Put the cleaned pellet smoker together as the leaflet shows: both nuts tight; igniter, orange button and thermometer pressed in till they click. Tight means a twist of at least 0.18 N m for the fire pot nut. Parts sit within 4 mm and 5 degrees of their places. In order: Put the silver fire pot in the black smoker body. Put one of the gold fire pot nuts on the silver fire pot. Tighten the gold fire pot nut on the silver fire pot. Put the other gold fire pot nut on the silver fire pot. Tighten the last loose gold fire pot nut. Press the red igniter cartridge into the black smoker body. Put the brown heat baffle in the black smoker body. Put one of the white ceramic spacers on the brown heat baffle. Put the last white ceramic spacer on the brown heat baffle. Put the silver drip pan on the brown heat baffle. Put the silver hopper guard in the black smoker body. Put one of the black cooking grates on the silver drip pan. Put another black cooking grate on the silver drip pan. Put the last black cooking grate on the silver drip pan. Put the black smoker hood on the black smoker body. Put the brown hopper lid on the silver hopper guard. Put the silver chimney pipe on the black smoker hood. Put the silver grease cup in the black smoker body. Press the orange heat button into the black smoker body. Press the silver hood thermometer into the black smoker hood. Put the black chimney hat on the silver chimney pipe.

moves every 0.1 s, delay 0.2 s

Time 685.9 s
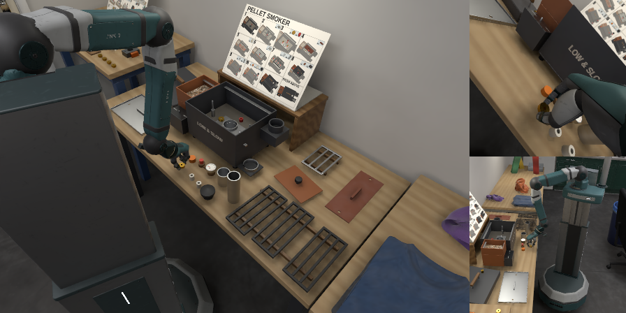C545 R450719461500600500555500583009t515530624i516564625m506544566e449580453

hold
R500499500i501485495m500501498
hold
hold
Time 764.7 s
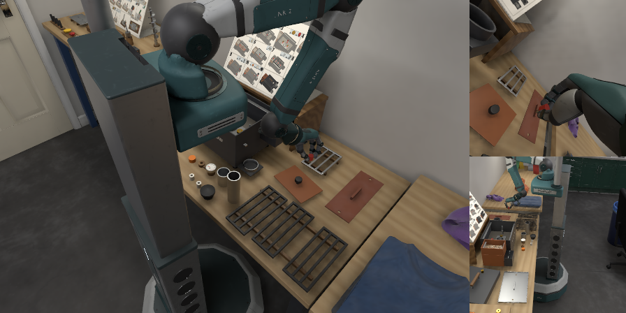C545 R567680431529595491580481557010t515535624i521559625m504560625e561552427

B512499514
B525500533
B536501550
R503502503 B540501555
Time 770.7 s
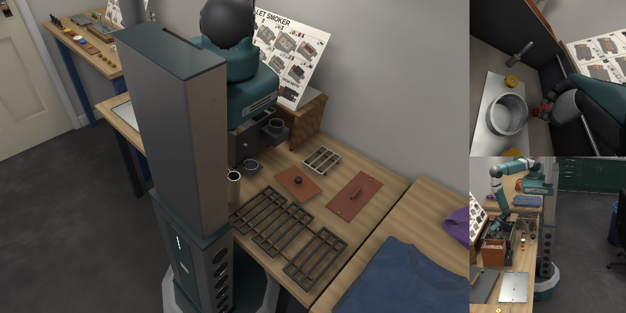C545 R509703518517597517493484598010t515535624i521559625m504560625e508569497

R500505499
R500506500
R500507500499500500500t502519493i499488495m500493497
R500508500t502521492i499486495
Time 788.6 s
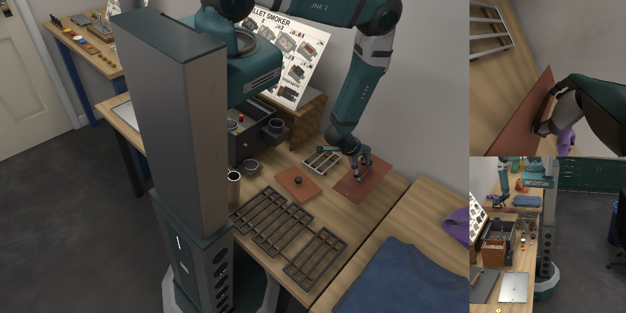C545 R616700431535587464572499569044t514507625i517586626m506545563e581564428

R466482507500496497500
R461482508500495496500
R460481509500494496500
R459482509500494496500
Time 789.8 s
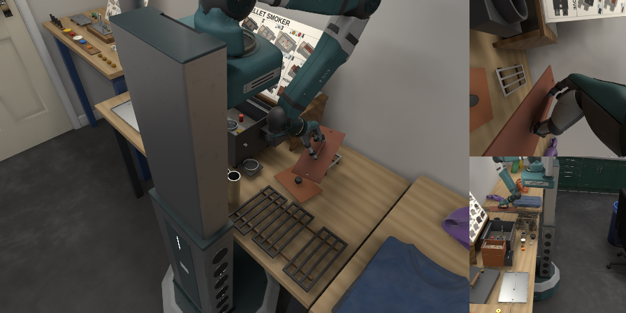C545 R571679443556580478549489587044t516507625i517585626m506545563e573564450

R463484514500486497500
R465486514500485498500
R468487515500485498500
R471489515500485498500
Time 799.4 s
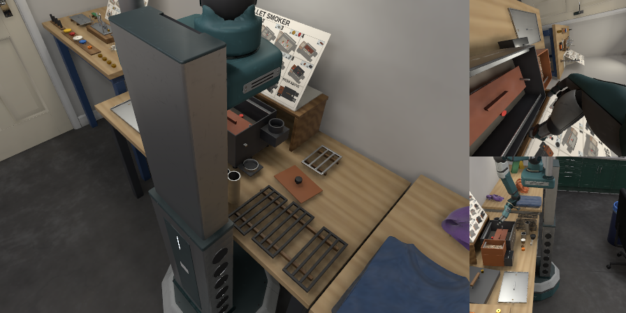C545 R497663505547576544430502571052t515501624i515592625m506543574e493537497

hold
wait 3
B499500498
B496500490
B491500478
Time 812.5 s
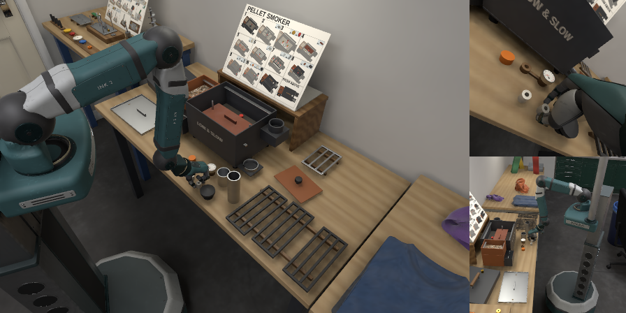C545 R468725440500600500583500556010t515530624i516565625m506544574e458586428

Rt500504500i500498500
Rt500504499i500496499m500500499
Rt500510497i501490497m500500497
Rt501514495i502485495
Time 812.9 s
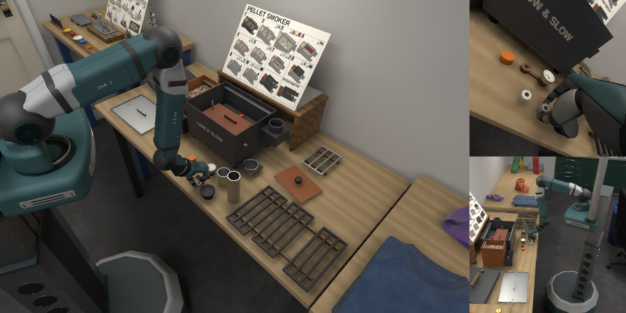C545 R468725440500600500583500556007t515532625i516563626m506544574e458585428

Rm500500497
Rt502515495i503484495m500500497
R501497500m500500497
R503483502i502485495m500500497
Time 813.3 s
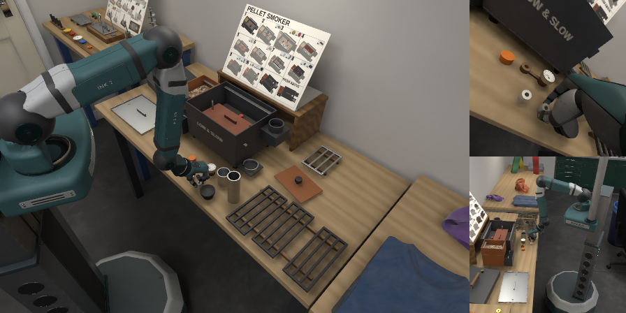C545 R469725440500600500583500556005t515533624i515562625m506544571e458586428

R505468504m500500497
R510458508
R515453512m500500497
R518452515500499500500
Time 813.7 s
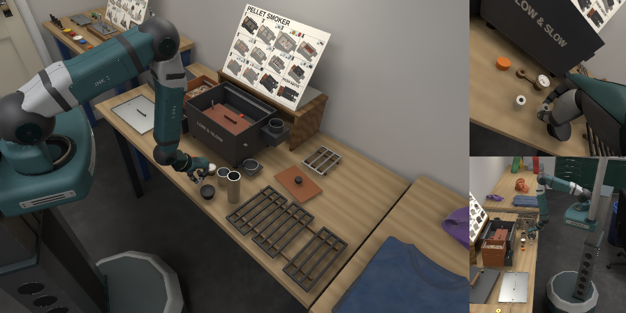C545 R470718441500600500583500556005t515533624i515561625m507544568e456578427

R519453517m500500497
R519454517
R519454517500499500500
R520453517m500501499
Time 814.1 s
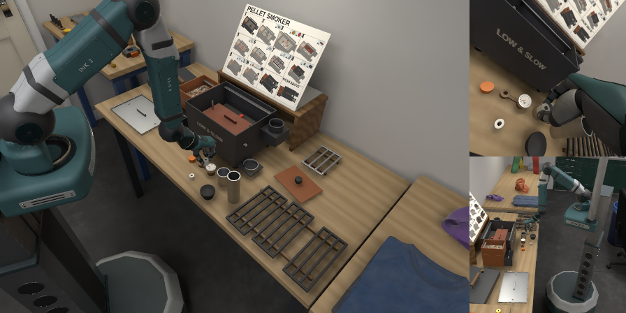C545 R478695448500600500582500557005t515533624i515561625m507544564e445553421

R519454517
R518456516
R516460515
R513468512500499500500
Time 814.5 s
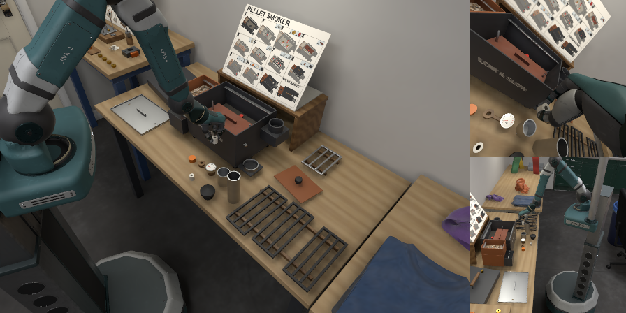C545 R487675455500600501582500557005t515533624i515561625m507545563e435540415

R509478508
R505489504
hold
hold
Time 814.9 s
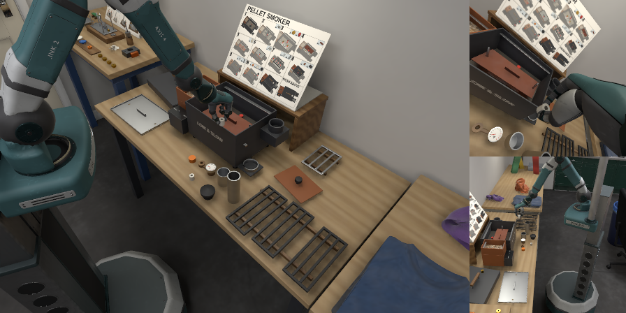C545 R492663460500600500581500558005t515533624i515561625m507545563e431536412

R500500500
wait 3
R497498512500498500500
R494497526499495501500
R491504536499493501500
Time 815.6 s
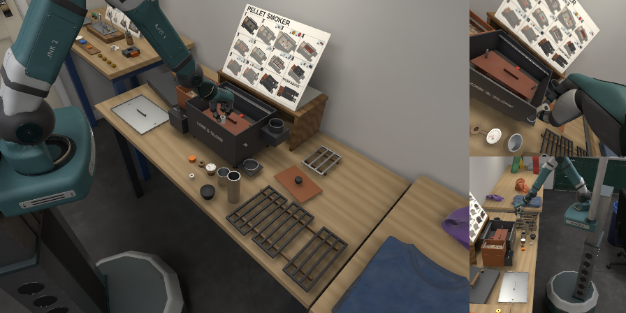C545 R492662461500600500581500558005t515533624i515561625m507545563e431536413

R490513542499492501500
R489515546499491501500
R488513548500491500500
R489511548501492499500
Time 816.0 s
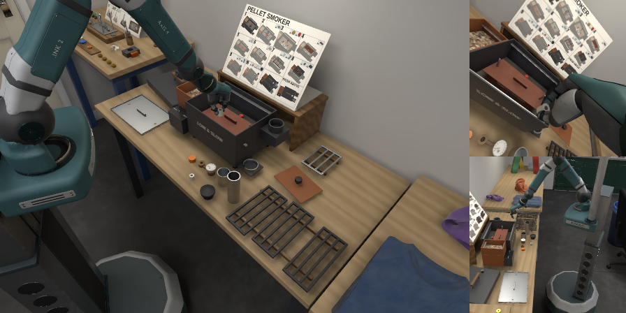C545 R489664474499600499575502566005t515533624i515561625m507545563e431540419

R489511548501493499500
R490513548501493500500
R490514547501493500500
R490514547501494499500
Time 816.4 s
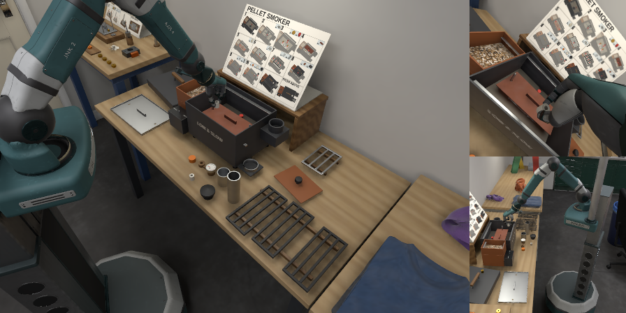C545 R485670495499600498566502575005t515533624i515561625m507545563e432548430

R490514546502494499500
R490513543502495499500
R491512537501496500500
R494513525501497500500
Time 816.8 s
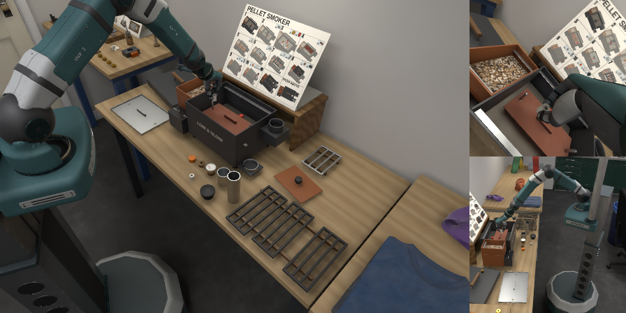C545 R481677518500600499558501582005t515533624i515561625m507545563e431563443

R497515512
R498510504t503515495
hold
R499500500
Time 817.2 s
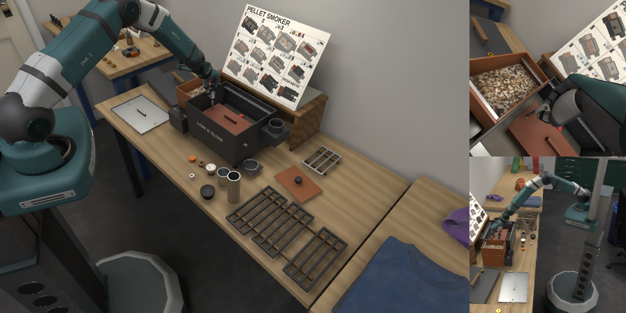C545 R479683527499600500555501584005t515533624i515561625m507545563e431570447

hold
hold
hold
hold
R500501500
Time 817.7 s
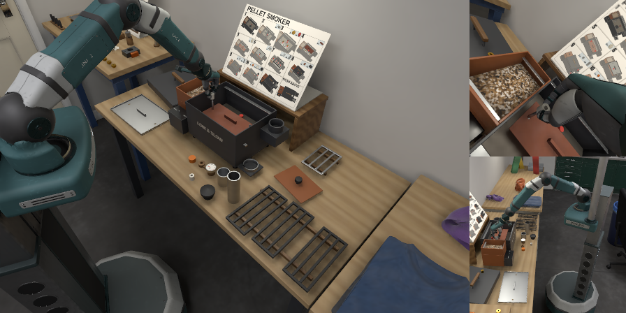C545 R478683527500600500555500584005t515533624i515561625m507545563e431570447

R501503500
R501505500
R500506499
R500505500
R500505500
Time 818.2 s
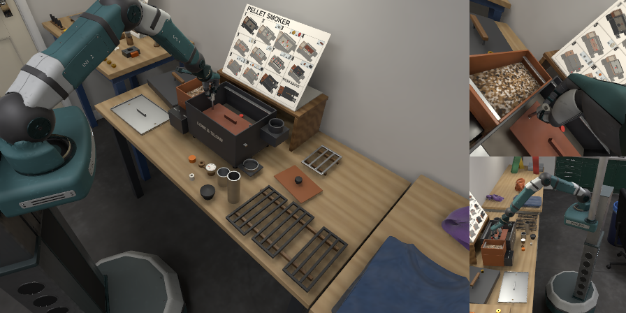C545 R479685527500600500555500584005t515533624i515561625m507545563e431571447

R500505500
R500505500
R500506500
R500506500
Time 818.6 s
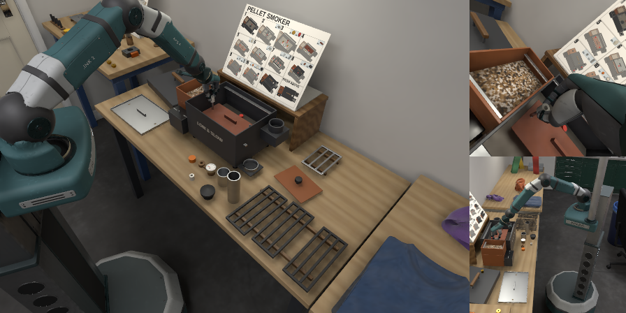C545 R479687527500600500555500584005t515533624i515561625m507545563e432573448

R500505500
R500505500
R500506499
R500506499
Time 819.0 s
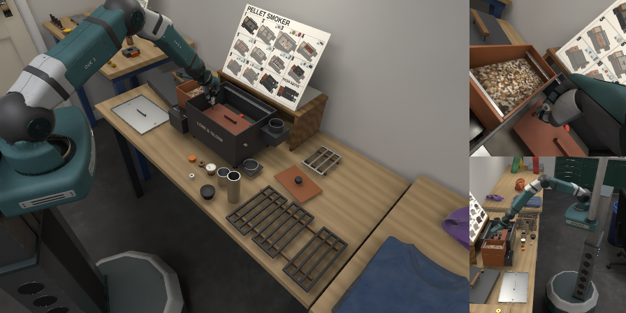C545 R479690527500600500555500584005t515533624i515561625m507545563e432575449

R500506500
R500505500
R500505500
R500505500
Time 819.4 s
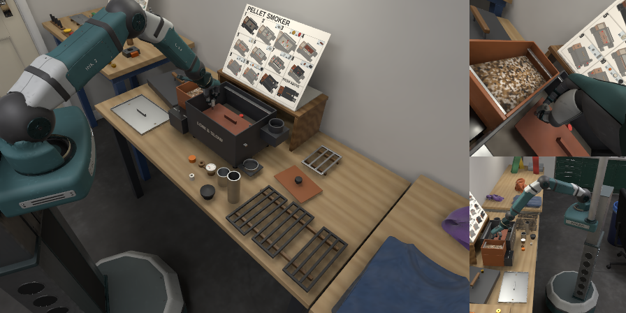C545 R479693527500600500555500584005t515533624i515561625m507545563e433577449

R500505500
R500506500
R500506500
R500505500
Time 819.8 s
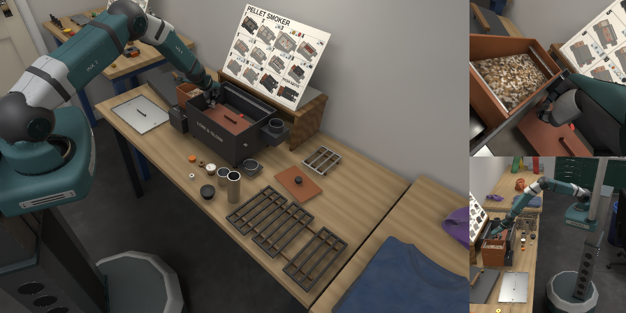C545 R479695527500600500555500584005t515533624i515561625m507545563e433579450

R500505500
R500505500
hold
R500502499
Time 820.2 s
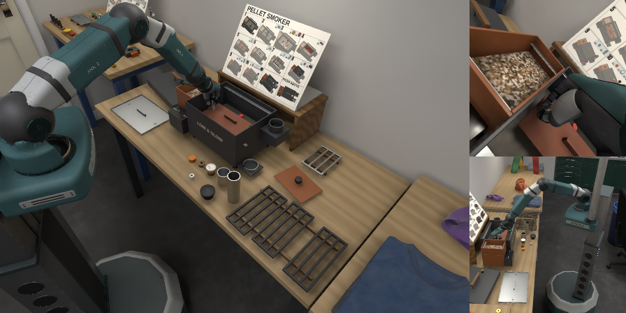C545 R479697527500600500555500584005t515533624i515561625m507545563e433580450

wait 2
Rt502510497i502490497
R500501500t500503499i500497499
Rt500499500i500501500
R500498499t500497500i500503500
R500485497t500495500i500505500m500500501
R502469493501501500500t500490500i500509500m500500502
R505461483501503500500t500492500m500499507
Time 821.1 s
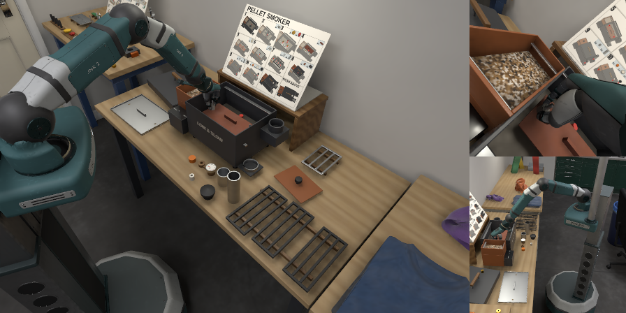C545 R479696527500600500555500584009t515530624i515564625m507545563e433578450

R508463471501505500500t500495500i500504500m500500506
R509471461501507501500i500501500m500500506
R508481454501508501500m500500505
R503487450501508501500m500499504
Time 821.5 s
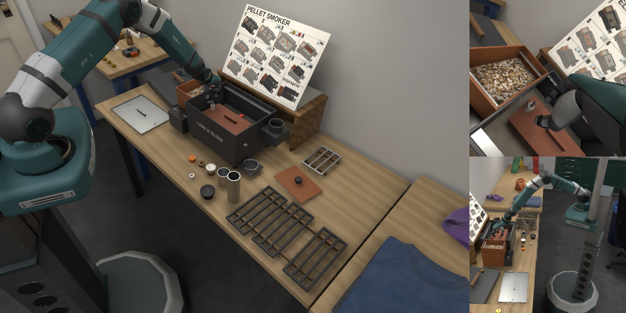C545 R481681518500600502560498580021t515522624i515571625m507544569e432562441

R497490450501507501500m499500502
R486491453501504500500m499500502
R477493456
R476502456500501499500
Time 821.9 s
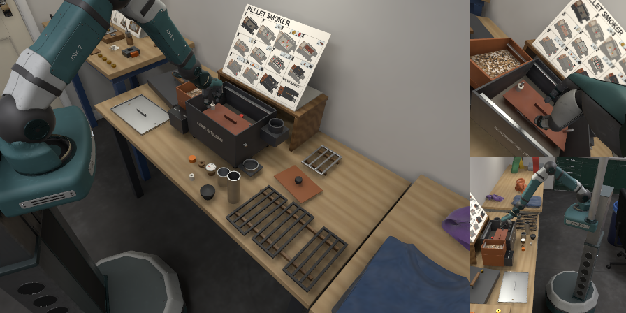C545 R480675497500600505568497573021t515522624i515571625m506544573e431549432

R480513456499502499500
R485524459499502500500
R488532463498502500500
R490538466497502500500
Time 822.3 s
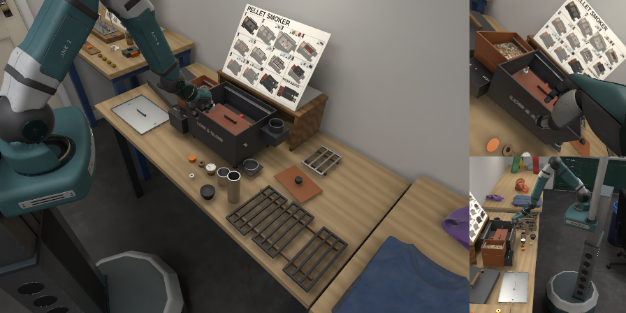C545 R470677478501600505569495572021t515522624i515571625m506544574e431546427

R491540468
R490540469498502501500
R490539468498503501500
R491537470498503501500
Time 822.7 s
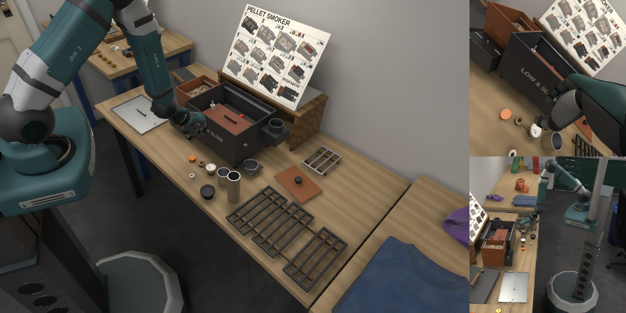C545 R466692465502600503571497570021t515522624i515571625m506544574e437553430

R492535475499502500500
R495529483499502500500
R497521490
R499511496
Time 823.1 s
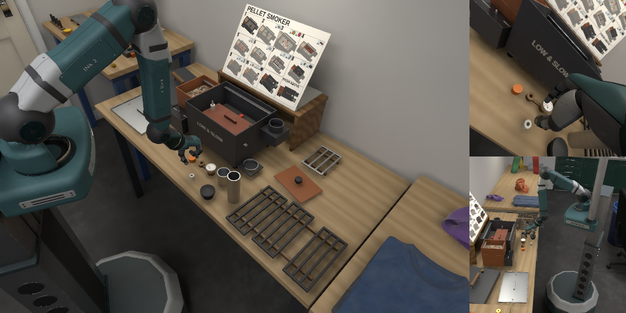C545 R462708453501600500574499567021t515522624i515571625m506544574e446568433

R500504499
hold
hold
hold
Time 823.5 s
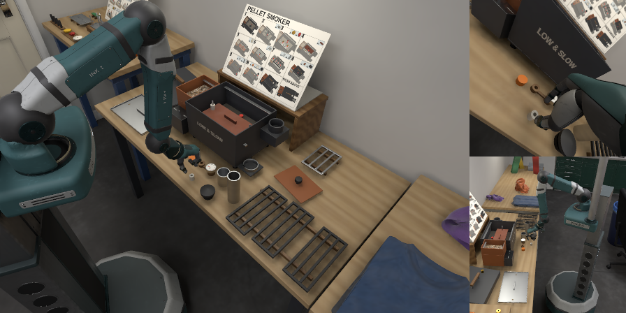C545 R461714450500600500575500567021t515522624i515571625m506544574e448574434

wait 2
R501512499
R501525498500501500500
R500527498
R500521499
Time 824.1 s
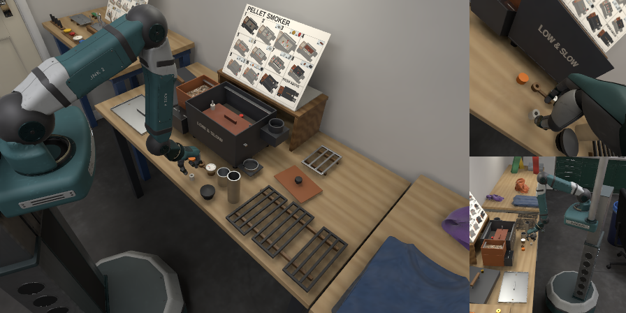C545 R461720450500600500575500566021t515522624i515571625m506544574e450579435

R500511499
hold
hold
R499500500
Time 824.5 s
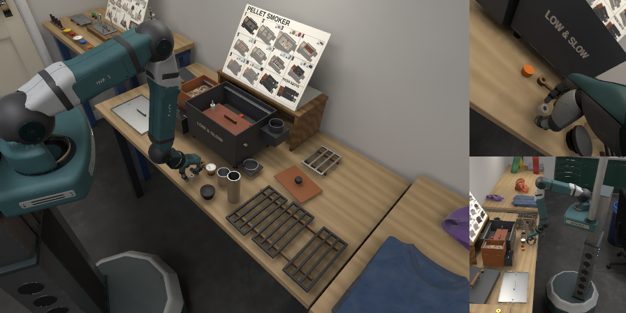C545 R461725450500600500575500566021t515522624i515571625m506544574e451585436

Rt500504500i499496500
hold
Rt500504500i500495500
Rt500504500i500495500
Ri500495500
Rt500503500i500495500
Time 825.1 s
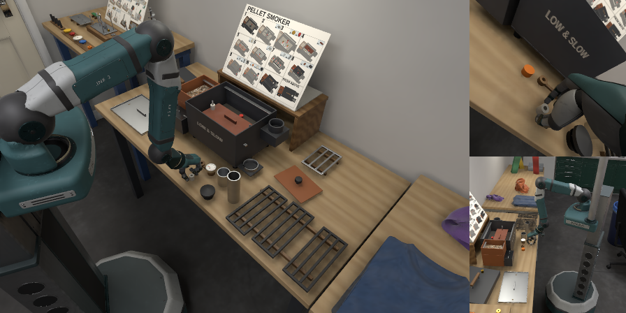C545 R461725450500600500575500566016t515526624i515568625m506544574e451585436

Rt500503500i500495500
Rt500504500i501495500
Ri501494500
Rt500501500i500497499
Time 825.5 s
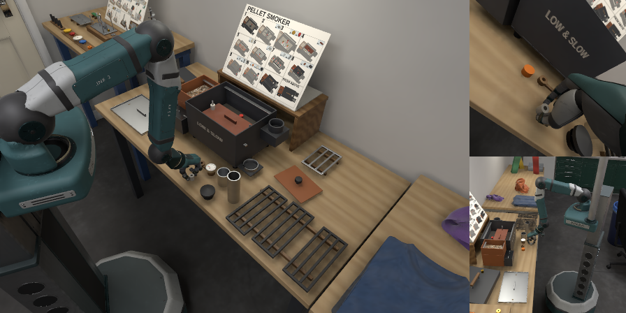C545 R461725450500600500575500566009t515529624i515562626m506544574e451585436

Rt501507498i501492497m500500498
Rt501513496i502487495m500500497
Rt501516495i502486495
Rt501516495i502485495m500500497
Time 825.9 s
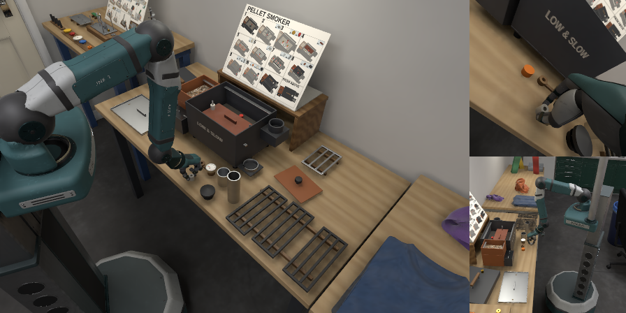C545 R461725450500600500575500566007t515530624i516559625m506544574e451585436

R501497500m500500497
R503484501
R505469503501501500500m500500497
R511459506
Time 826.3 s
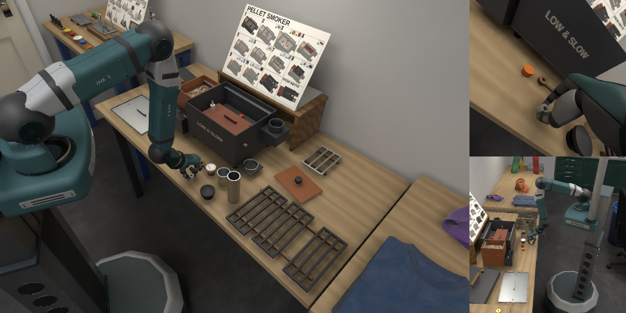C545 R461725450500600500575500566006t515531624i516559625m506544571e451585436

R517456509501502499500m500500497
R522457512502502499500
R524458514502502499500m500500497
R526459515501502499500
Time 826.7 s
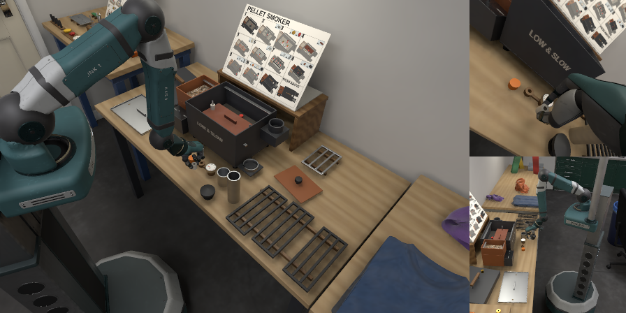C545 R466709452501600501576498565006t515531624i516559625m506545568e448568432

R526459515501502499500m500500497
R525459516501501499500
R526459517501501499500
R529462518500501500500
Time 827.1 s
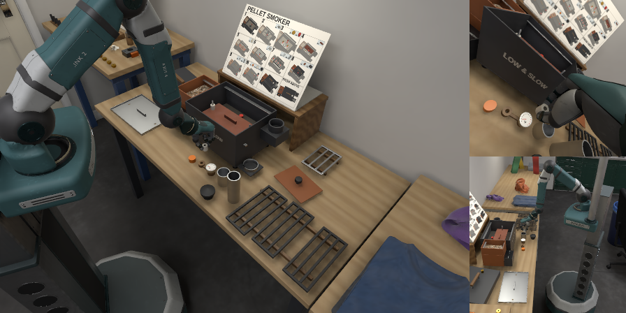C545 R477690459503600503578496562006t515531624i516559625m506545565e442553425

R532469521499501501500
R537482525498501502500
R540494528498500502500
R541504529
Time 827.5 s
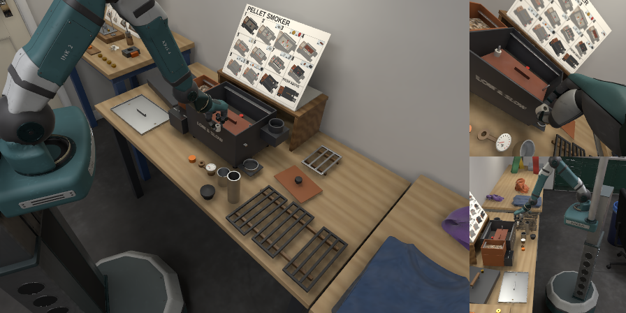C545 R489674467502600503579496561006t515531624i516559625m506545564e436544420

R541509529499500500500
R537514526
R532517522
R522518515500499499500
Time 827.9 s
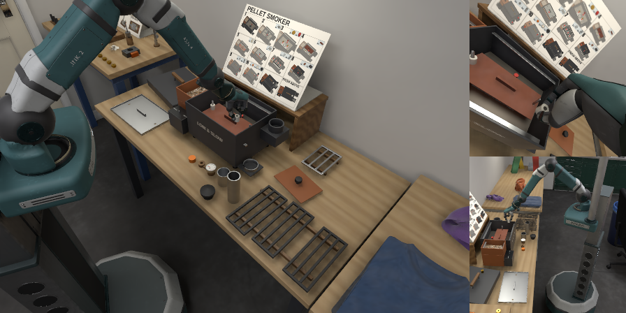C545 R507675479500600501579500561006t515531624i516559625m506545564e443554424

R512517508
R505511503
hold
hold
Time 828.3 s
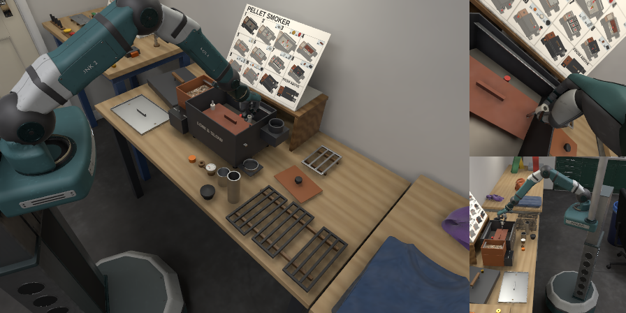C545 R517682486500600500579500562006t515531624i516559625m506545564e449565428

hold
hold
hold
hold
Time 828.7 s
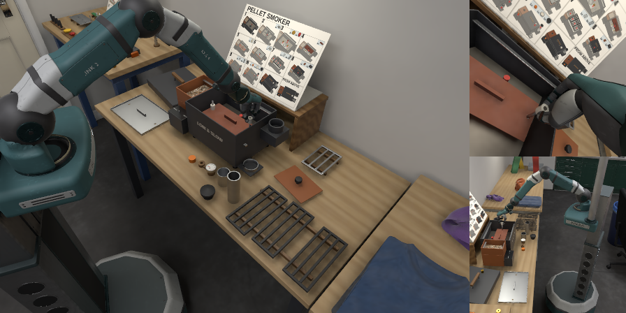C545 R518683486501600500579500562006t515531624i516559625m506545564e449566429

R500501500
R500503500
R500505500
R500506500
R501506499
R501506499
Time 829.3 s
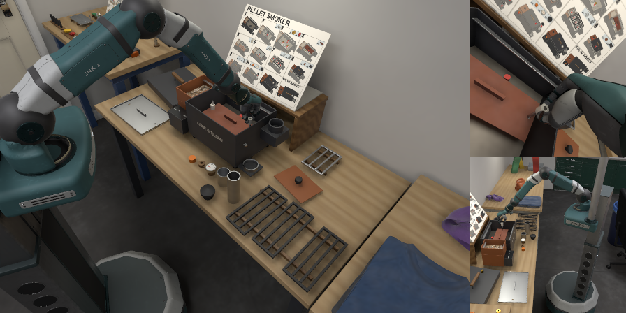C545 R518684487501600500579499562006t515531624i516559625m506545564e449567429

R500506500
R500505500
R500505500
R500505500
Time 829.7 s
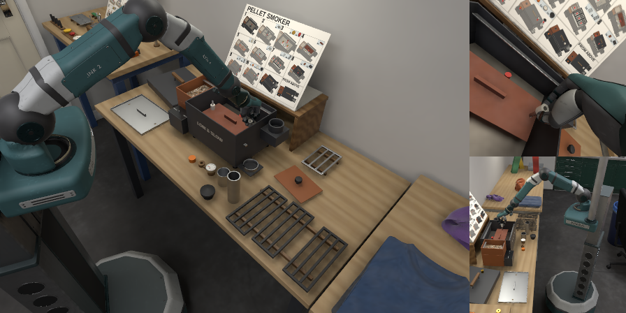C545 R518687486501600500579500562006t515531624i516559625m506545564e450570429

R500506500
R500506500
R500505500
R500505499
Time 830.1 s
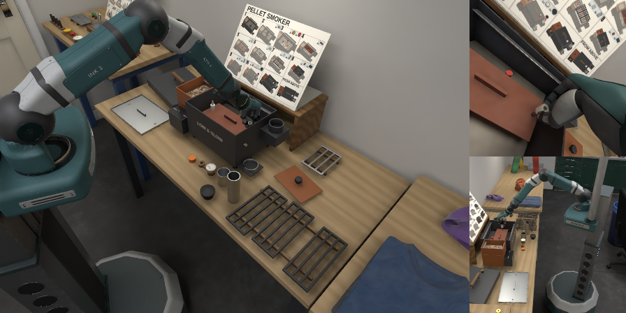C545 R518690486501600500579500562006t515531624i516559625m506545564e451571430

R500506499
R500506500
R500506500
R500505500
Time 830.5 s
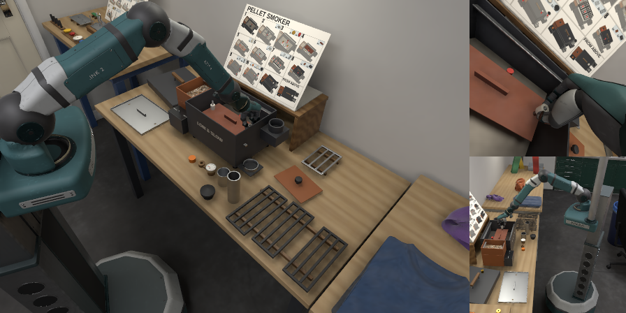C545 R518693486501600500579500562006t515531624i516559625m506545564e452573430

R500505500
R500505500
R500506500
R500506499
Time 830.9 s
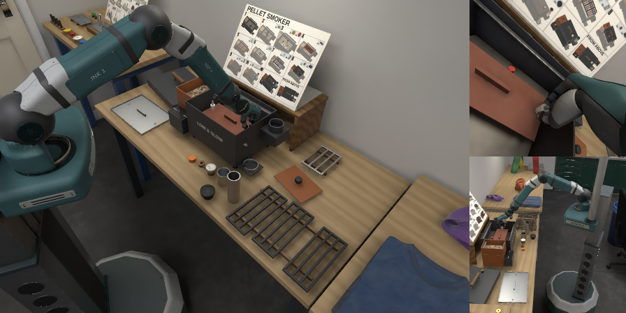C545 R518695487501600500579500562006t515531624i516559625m506545564e452575431

R500505499
R500504500
R500503500
hold
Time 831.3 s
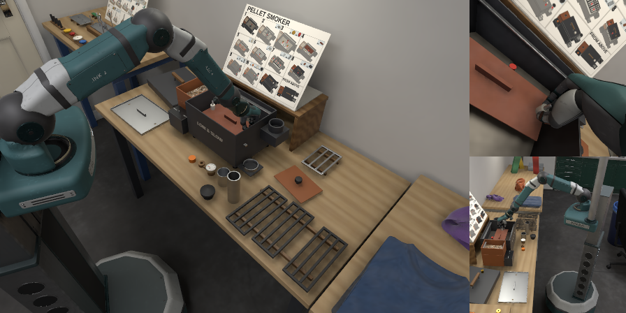C545 R518697486501600500579499562006t515531624i516559625m506545564e453577431

hold
R500500500500500500500
hold
hold
hold
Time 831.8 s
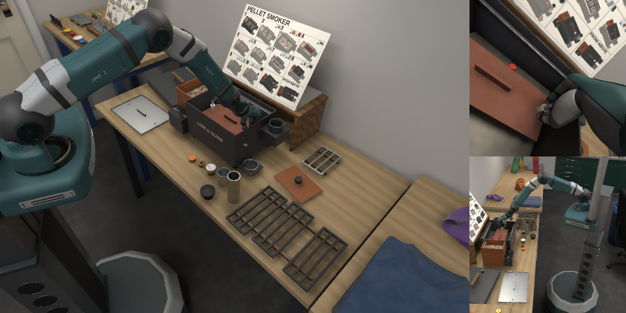C545 R518697487501600500579499562006t515531624i516559625m506545564e453577431

Rt502512497i502488496m500500499
R500501500t501505499i501495499
R499502499t500499500i500501500m500500501
Rt500497500i500503500m500500501
Rt500495500i500505500
Rt500484500i500518499m500498503
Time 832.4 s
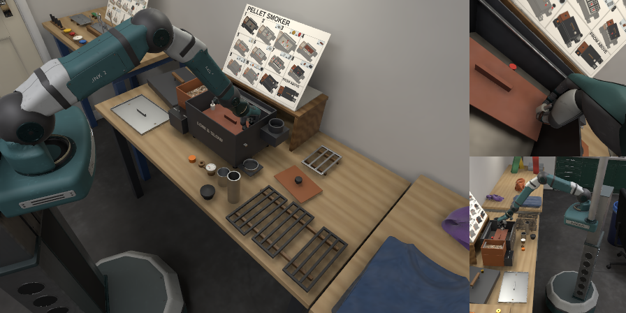C545 R518697486501600500579499562008t515530624i516561626m506545563e453577431

Rt500474500i500528499m500498504
Rt500475500i500527499m500498505
Rt500484500i500517500m500500506
Rm500501506
